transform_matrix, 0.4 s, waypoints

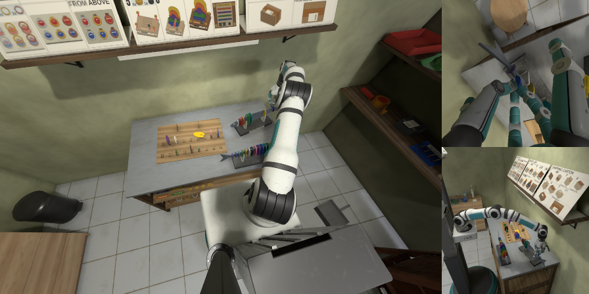R 682 -376 172, 0 1 -100, -21 98 1, 1, tips 0 -8 147, 90 -29 145, 6 7 148, -6 7 148, -90 -29 145. Base. Head -14 59. Camera 9 168 897, 50 -12 -86, -24 -97 0
matrix: -0.977 -0.212 -0.001 0.682 -0.212 0.977 0.010 -0.376 -0.001 0.010 -1.000 0.172; gripper: 0.001; thumb: 0.000 -0.008 0.147; index: 0.090 -0.029 0.145; middle: 0.006 0.007 0.148; ring: -0.006 0.007 0.148; little: -0.090 -0.029 0.145
base: 0.000 0.000 0.000
head: -0.243 1.032

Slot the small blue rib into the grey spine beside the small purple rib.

matrix: -0.977 -0.211 0.000 0.682 -0.211 0.977 0.008 -0.376 -0.001 0.007 -1.000 0.168; gripper: 0.000; thumb: 0.000 -0.001 0.143; middle: 0.001 0.000 0.143; ring: 0.000 0.001 0.144; little: -0.089 -0.029 0.145
